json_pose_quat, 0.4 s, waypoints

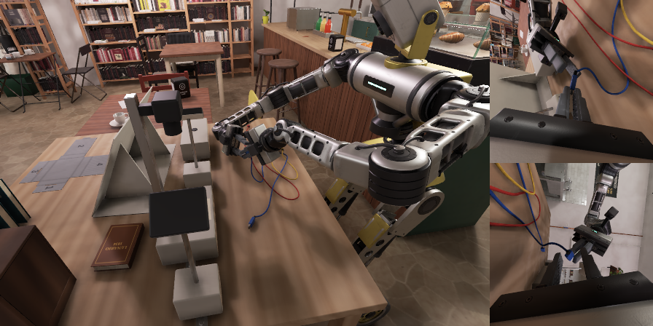R 472 -138 102, -23 97 11, -32 -18 93, 35. L 482 -88 116, 39 -66 -64, -32 56 -76, 8. Base. Camera 653 577 556, -20 -80 -57, -96 27 -3
{"right": {"position": [0.472, -0.138, 0.102], "rotation": [0.047, -0.194, 0.638, 0.744], "gripper": 0.035}, "left": {"position": [0.482, -0.088, 0.116], "rotation": [0.113, -0.233, 0.876, -0.406], "gripper": 0.008}, "base": [0.000, 0.000, 0.000]}

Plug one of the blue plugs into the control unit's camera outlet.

{"right": {"position": [0.476, -0.133, 0.095], "rotation": [-0.077, -0.115, 0.539, 0.831]}, "left": {"position": [0.481, -0.087, 0.116], "gripper": 0.000}}
